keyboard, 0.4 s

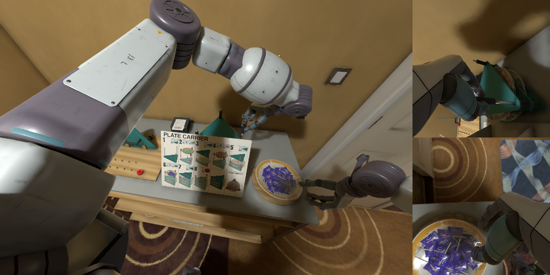R 445 596 256, -51 71 49, 52 70 -49, 48, tips 21 24 153, 30 92 155, 6 93 155. L 196 451 519, -51 86 -10, 25 3 -97, 3, tips 22 -41 153, 24 -73 155, 9 -55 79. Base. Head 22 46. Camera 708, 0 72 70, 100 0 0

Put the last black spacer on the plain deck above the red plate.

R> x1 L> f29 x3
